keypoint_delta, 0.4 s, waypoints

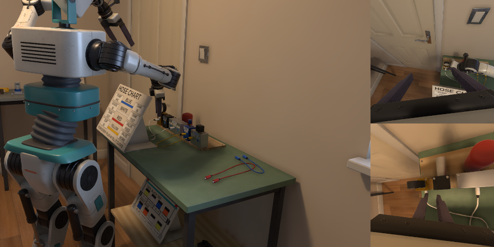R -127 456 1816, 2 94 34, 29 32 -90, 27. L -327 80 1824, 40 80 45, 75 0 -67, 128. Base. Camera 551, 1 27 96, 100 -5 0

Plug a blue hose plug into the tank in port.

R526460440564508468512501466 L500500500
